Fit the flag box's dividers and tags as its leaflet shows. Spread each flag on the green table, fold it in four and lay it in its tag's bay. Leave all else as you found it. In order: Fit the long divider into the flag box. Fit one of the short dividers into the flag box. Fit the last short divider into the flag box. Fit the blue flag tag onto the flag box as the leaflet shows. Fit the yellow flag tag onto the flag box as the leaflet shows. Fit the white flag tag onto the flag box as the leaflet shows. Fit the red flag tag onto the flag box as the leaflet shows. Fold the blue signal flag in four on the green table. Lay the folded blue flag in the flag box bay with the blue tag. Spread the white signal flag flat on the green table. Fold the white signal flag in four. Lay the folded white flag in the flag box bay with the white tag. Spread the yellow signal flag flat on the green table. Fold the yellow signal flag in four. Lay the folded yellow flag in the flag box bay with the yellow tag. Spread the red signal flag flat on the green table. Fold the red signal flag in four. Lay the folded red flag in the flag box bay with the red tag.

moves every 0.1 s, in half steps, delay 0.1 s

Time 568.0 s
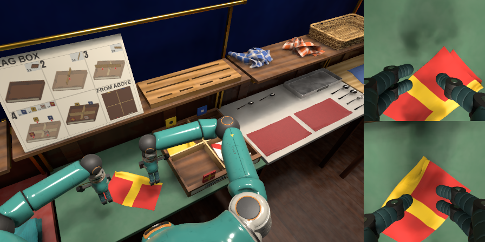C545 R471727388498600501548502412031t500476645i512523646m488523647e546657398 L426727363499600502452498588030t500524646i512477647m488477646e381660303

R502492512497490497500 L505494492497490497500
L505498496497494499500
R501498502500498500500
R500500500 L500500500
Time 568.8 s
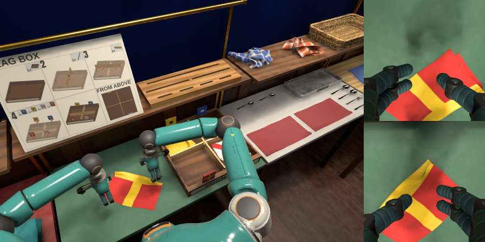C545 R471727390500600500555500417037t500472646i512526647m488526647e545657397 L428727362500600500445500583036t500528646i512474647m488474647e382660304

R465518516500468500500 L529520514499466498500e518508525
R463518516502464499500 L532520517501464497500
R463520516500462500500 L532520517500462500500
R463522514500460500500 L532522517500462500500
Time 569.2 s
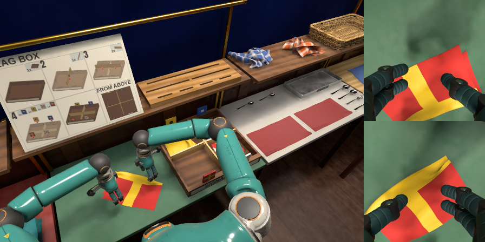C545 R463731393500600500575499434044t500469646i512530647m488530647e537659396 L434731366500600500425500566043t500531646i512471647m488470646e386662310

R463522514500462500500 L533522519499462498500
R465522514500462500500 L531522520499462498500
R465524514502462499500 L531522520499462498500
R468524512503466501500 L528524517502466499500
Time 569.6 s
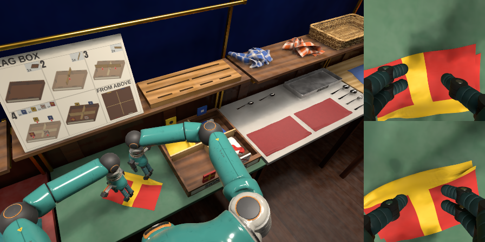C545 R455736396501600499591499458044t500469646i512530647m488530647e528663394 L441736370501600499409501542043t500531646i512470647m488470646e391666315

R479522506501476502500 L518522512502476499500
R490520502500488500500 L509520507499488498500
R497518497500494500500 L506518504499494498500
R499518496500496500500 L503518503500496500500
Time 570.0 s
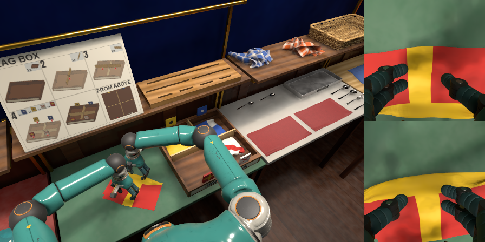C545 R452740397501600500595499469044t500469645i512530647m488530647e525666393 L444740372501600499405502531043t500531646i512470647m488470646e394670317

R499514498500496500500 L501514502501496502500
R497510499 L501510502
hold
hold
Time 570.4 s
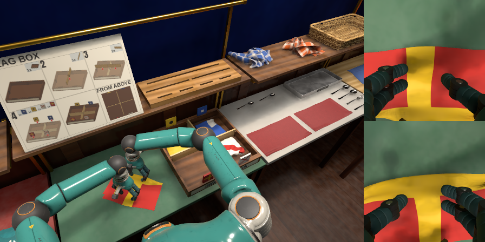C545 R452742397501600500596499471044t500469646i512530647m488530647e524667392 L444743372501600500404501529043t500531646i512470647m488470646e395671318

L500500500
R500500500
R500502500 L500502500
R500510500 L502512499
R500520500 L504520499
R500524500 L502522499
R500520500 L500518500
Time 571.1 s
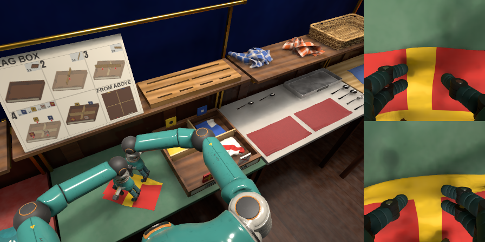C545 R452745397501600500596499471044t500469646i512530647m488530647e524669392 L445745372501600500404501529043t500531646i512470647m488470646e395673318

R500510500 L500512500
L500504500
R500500500
hold
hold
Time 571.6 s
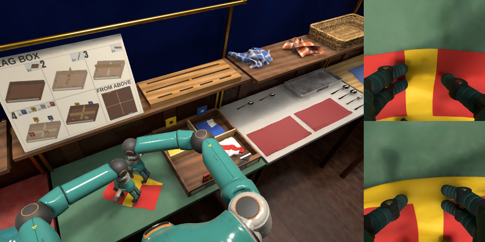C545 R452747397501600500596499471044t500469646i512530647m488530647e524670392 L445747372501600500404501529043t500531646i512470647m488470646e396674318

R500502500 L500502500
R500504500 L500504500
R500506500 L500508500
R500508500 L500508500
R500508500 L500506500
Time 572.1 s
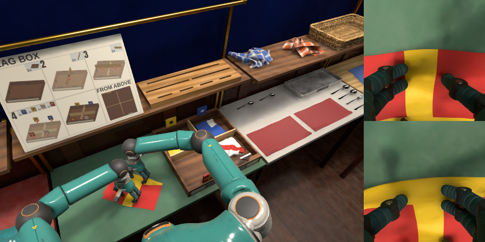C545 R452748397501600499596499471044t500469646i512530647m488530647e523671392 L445748372501600500404501529043t500531646i512470647m488470646e396674318

R500506500 L500506500
R500506500 L500508500
R500508500 Li500499500
R500508500500498500500
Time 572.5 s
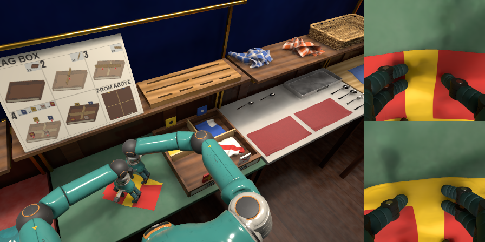C545 R452749397501600500596499471045t500469645i512530646m488530647e523671391 L445749372501600500404501529043t500531646i512471647m488470646e396675318

Li500499500
Rm500499500
hold
Rt500504500i500496500m500496500 Lt500496500i500503500m500504500
Rt500505500m500495500 Lt500495500i500504500
R500506500i500495500 L500506500i500504500m500504500
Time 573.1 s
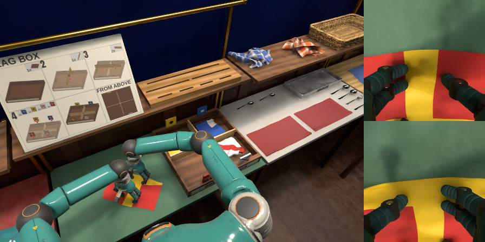C545 R452749396501600500596499472041t500471645i512528646m488528647e523671391 L445749372500600500404500529040t500530646i512472646m488472646e396675318

Rt500505500i500496500m500495500 L499504498t500495500i500504500m500504500
Rt500505500i500496500m500495500 L499504498499500498500t500495500i500504500m500504500
R503504501t500505500i500496500m500495500 Lt500495500i500504500m500504500
Rt500505500i500496500m500495500 L500506500t500495500i500504500m500504500
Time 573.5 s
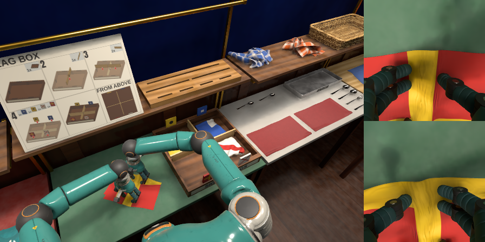C545 R452749396501600500596499472031t500476645i512524646m488524646e523671392 L445749372501600500404501529031t500525645i512476646m488476646e396675317

Rt500505500i500496500m500495500 L500506500t500495500i500504500m500504500
R500506500t500505500i500496500m500495500 Lt500495500i500504500m500504500
Rt500505500i500496500m500495500 Lt500495500i500504500m500504500
Rt500504500i500496500m500495500 Lt500495500i500504500m500504500
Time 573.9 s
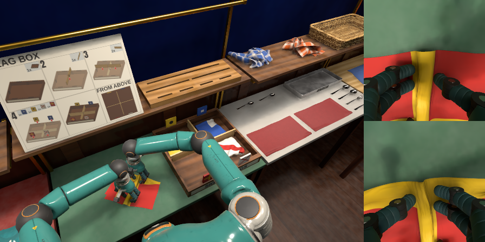C545 R452749397501600500596499472021t500481645i512520646m488519646e523671392 L445749372501600500404501529021t500519645i512481646m488481646e396675317

Rt500504500i500496500m500495500 Lt500496500i500504500m500504500
Rt500504500i500496500m500495500 Lt500496500i500504500m500504500
R502508499t500504500i500496500m500495500 Lt500496500i500504500m500504500
Rt500504500i500496500m500495500 L499508498t500496500i500504500m500504500
